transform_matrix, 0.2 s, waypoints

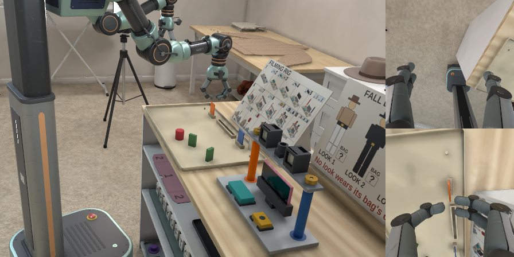R 568 -193 89, 0 0 -100, 94 -34 0, 16, tips 0 -17 129, 12 16 131, -12 16 131. L 567 185 217, 0 0 -100, 0 -100 0, 126, tips 0 75 145, 12 -74 147, -12 -74 147. Base. Camera -475 -1344 643, 58 71 -41, 79 -60 8
right matrix: 0.343 0.939 -0.001 0.568 0.939 -0.343 -0.001 -0.193 -0.001 0.000 -1.000 0.089; gripper: 0.016; thumb: 0.000 -0.017 0.129; index: 0.012 0.016 0.131; middle: -0.012 0.016 0.131
left matrix: 1.000 0.001 0.004 0.567 0.001 -1.000 -0.001 0.185 0.004 0.001 -1.000 0.217; gripper: 0.126; thumb: 0.000 0.075 0.145; index: 0.012 -0.074 0.147; middle: -0.012 -0.074 0.147
base: 0.000 0.000 0.000

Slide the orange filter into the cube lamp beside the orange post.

right matrix: 0.310 0.951 0.000 0.572 0.951 -0.310 0.000 -0.183 0.000 0.000 -1.000 0.081; thumb: 0.000 -0.017 0.130; middle: -0.012 0.015 0.131
left matrix: 1.000 0.001 0.003 0.567 0.001 -1.000 -0.001 0.184 0.003 0.001 -1.000 0.217
base: 0.000 0.000 0.001
